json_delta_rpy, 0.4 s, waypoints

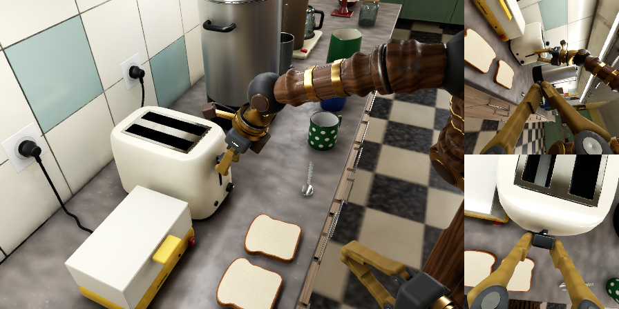R 472 -437 155, 28 -31 -91, -75 -67 0, 33. L 384 -119 202, 22 -97 -11, 2 -10 99, 0. Camera 637 119 665, -23 -73 -65, -94 33 -4

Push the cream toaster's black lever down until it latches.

{"right": {"position": {"x": -21.0, "y": 35.9, "z": 0.0}, "rotation": {"roll": 0.0, "pitch": 0.0, "yaw": -1.4}, "grip": 0.23}, "left": {"position": {"x": -1.1, "y": 1.4, "z": 0.6}, "rotation": {"roll": 0.0, "pitch": -0.1, "yaw": 0.0}}}
